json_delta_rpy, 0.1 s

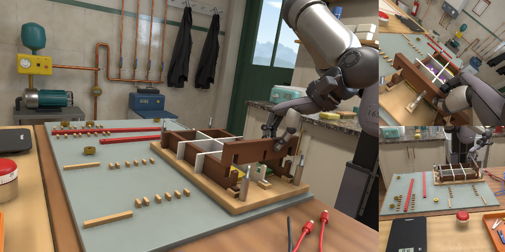R 488 -47 113, 23 -1 -97, 4 -100 2, 11, tips 12 30 104, 16 50 105, 4 57 106, -10 49 102. Base. Camera 917 269 261, -54 -80 -25, -84 53 12

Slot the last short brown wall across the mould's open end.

{"arm": {"position": {"x": 0.1, "y": 0.4, "z": -5.2}, "grip": 0.00}}
